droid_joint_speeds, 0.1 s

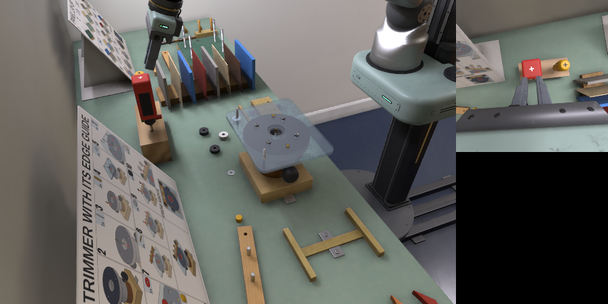R joints -9 43 -12 61 5 54 6, 771 27 261, 39 -5 -92, -10 -99 1, 15. Torso joints 526. Base. Camera 837 805 641, -22 -72 -66, -94 33 -5

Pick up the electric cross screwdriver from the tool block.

[0.02, 0.04, 0.01, -0.02, 0.01, -0.02, -0.01, 0.87, 0.000, 0.000, 0.000, 0.00]
